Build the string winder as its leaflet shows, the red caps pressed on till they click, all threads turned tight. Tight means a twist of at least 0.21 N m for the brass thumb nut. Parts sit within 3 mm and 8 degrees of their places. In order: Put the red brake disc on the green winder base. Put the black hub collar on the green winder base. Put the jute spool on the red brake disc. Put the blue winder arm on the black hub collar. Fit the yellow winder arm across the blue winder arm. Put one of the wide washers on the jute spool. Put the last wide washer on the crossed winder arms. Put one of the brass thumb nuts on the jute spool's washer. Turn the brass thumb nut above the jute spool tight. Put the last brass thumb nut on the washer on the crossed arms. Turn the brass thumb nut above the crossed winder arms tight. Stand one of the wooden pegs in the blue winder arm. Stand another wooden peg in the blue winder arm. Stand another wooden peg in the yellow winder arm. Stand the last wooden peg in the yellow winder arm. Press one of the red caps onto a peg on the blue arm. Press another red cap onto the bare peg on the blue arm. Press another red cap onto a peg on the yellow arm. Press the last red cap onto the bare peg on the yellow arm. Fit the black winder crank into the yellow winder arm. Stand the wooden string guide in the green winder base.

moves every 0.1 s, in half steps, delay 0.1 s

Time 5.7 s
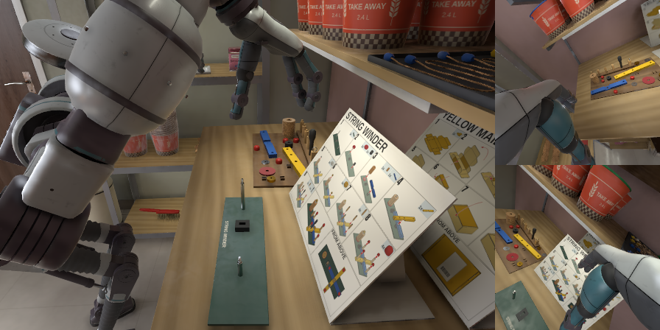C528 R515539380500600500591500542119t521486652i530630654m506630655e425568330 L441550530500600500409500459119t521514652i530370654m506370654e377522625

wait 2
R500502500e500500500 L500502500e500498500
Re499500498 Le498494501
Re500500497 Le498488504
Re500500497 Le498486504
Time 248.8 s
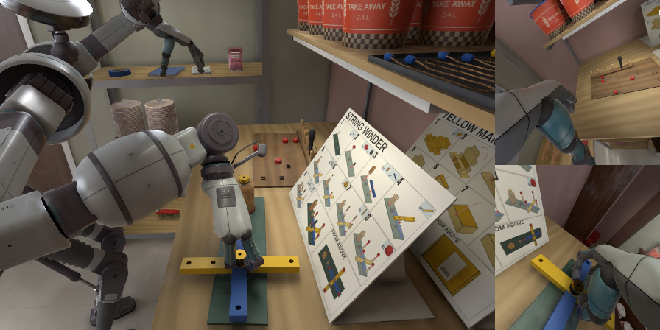C528 R497612355500600500517500401006t509538634i541575635m509555587e396574320 L441550530500600500409500459119t521514652i530370654m506370654e375504627

Rt506509498i494491497
Rt506506499i495494498
Rt506504499
Rt507503499i496495498
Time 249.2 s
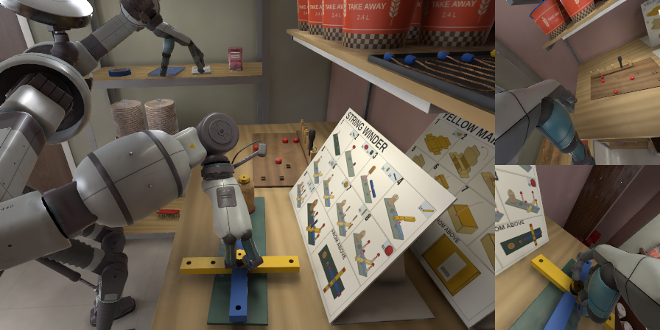C528 R497612355500600500517500401002t512541634i538572636m509555587e396574320 L441550530500600500409500459119t521514652i530370654m506370654e375504627

Rt508503498i495496497
Rt509503498i494496497
Rt510504498i493496497
Rt510504498i494496497
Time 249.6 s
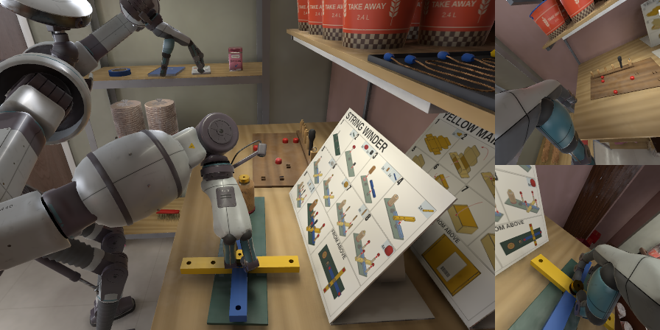C528 R497612355500600500517500401007t517538634i533575636m509555587e396574320 L441550530500600500409500459119t521514652i530370654m506370654e375504627

Rt509505497i494495497
Rt508506497
Rt503499499i497501499
Rt502498499i500504499
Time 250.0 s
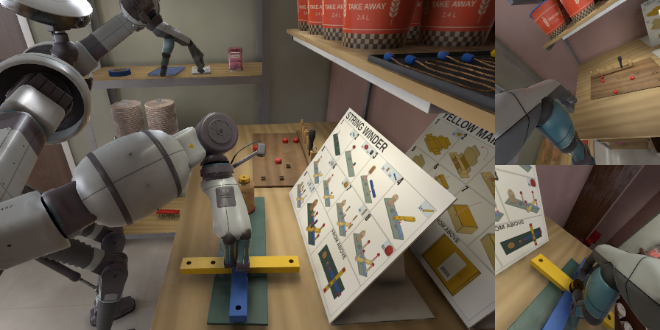C528 R497612355501600500517500401010t524535634i526577636m509555587e396574320 L441550530500600500409500459119t521514652i530370654m506370654e375504627

Rt501498500i501504500
Rt497499500i505503500
Rt490500500i509499500
Rt486503500i513496500
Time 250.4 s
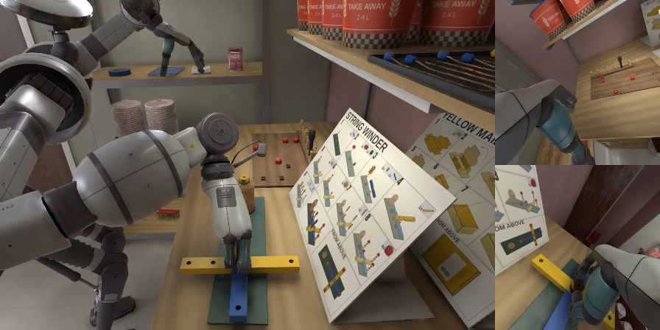C528 R497612355500600500517500401014t521533634i531581636m509555587e396574320 L441550530500600500409500459119t521514652i530370654m506370654e375504627

Rt487504500i511494500
Rt493506500i505494500
Rt501507499i499492499
Rt505509498i495491497
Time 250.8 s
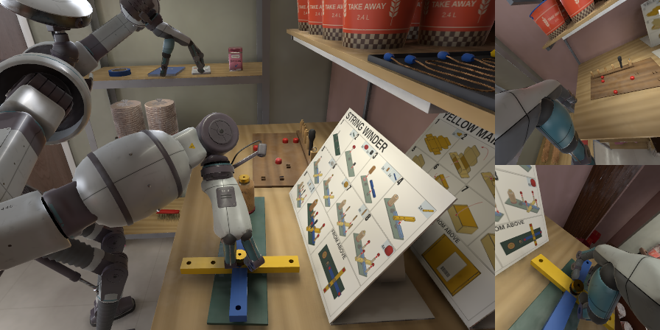C528 R497612355500600500517500401004t509539634i541574635m509555587e396574320 L441550530500600500409500459119t521514652i530370654m506370654e375504627

Rt507507499i495493498
Rt506505499
Rt506504499i495495498
Rt507503498i495496497
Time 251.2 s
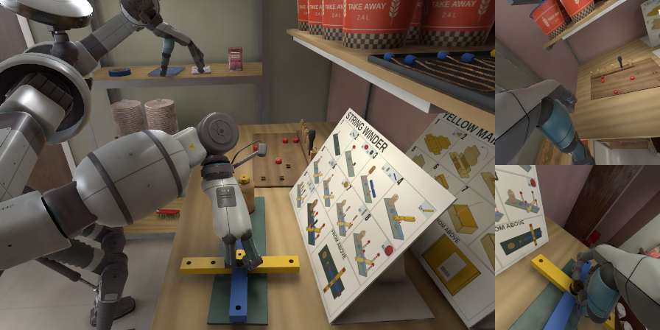C528 R497612355500600500517500401002t512541634i538573636m509555587e396574320 L441550530500600500409500459119t521514652i530370654m506370654e375504627

Rt509503498i494496497
Rt510503498i494496497
Rt510504498i494496497
Rt509505497i494495497
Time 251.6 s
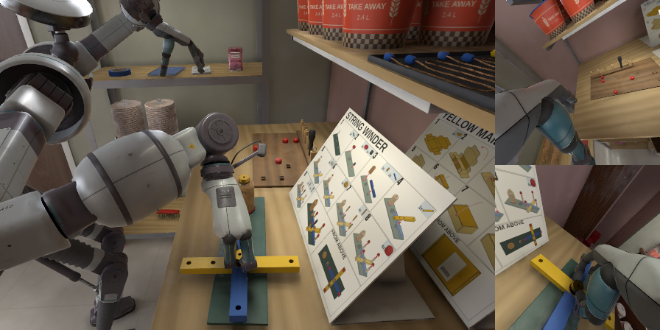C528 R497612355500600500517500401008t519537634i532576636m509555587e396574320 L441550530500600500409500459119t521514652i530370654m506370654e375504627

Rt508506497
Rt504499499i497500499
Rt503499499i499503499
Rt502498499i500504499
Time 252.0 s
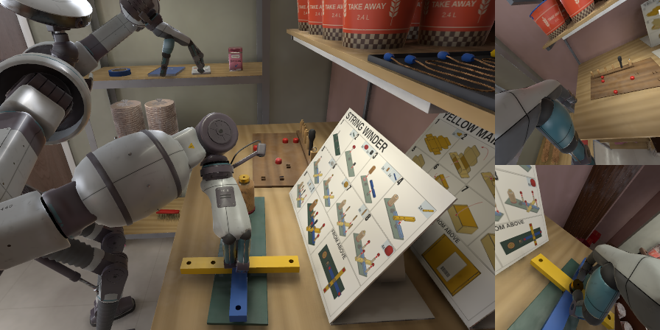C528 R497612355501600500517500401011t523535634i527578636m509555587e396574320 L441550530500600500409500459119t521514652i530370654m506370654e375504627

Rt499498500i502503500
Rt493499500i507501500
Rt487502500i512497500
Rt486504500i513494500
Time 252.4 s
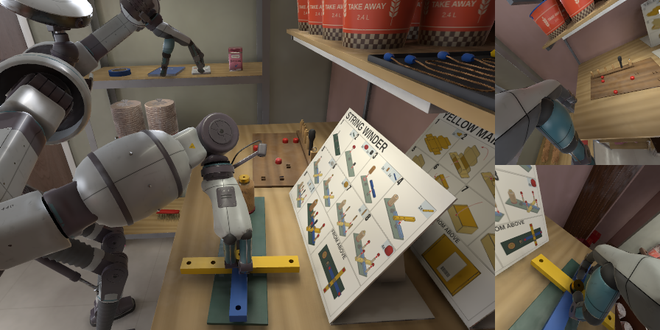C528 R497612355500600500517500401014t518533634i533580636m509555587e396574320 L441550530500600500409500459119t521514652i530370654m506370654e375504627

Rt491506500i508494500
Rt498507499i501493499
Rt504509499i496492498
Rt506509498i495491497
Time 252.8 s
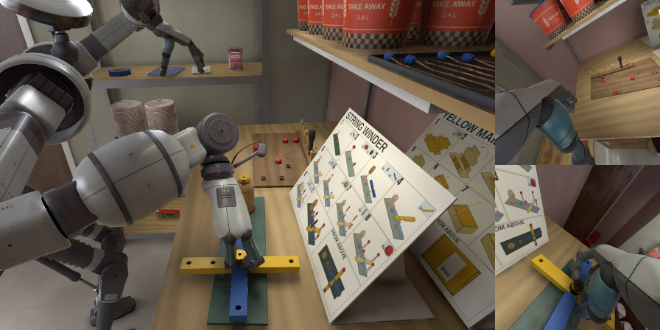C528 R497612355500600500517500401002t510541633i540572635m509555587e396574320 L441550530500600500409500459119t521514652i530370654m506370654e375504627

Rt506505499i496494498
Rt506504499i495495498
Rt507503498
Rt508503498i494496497
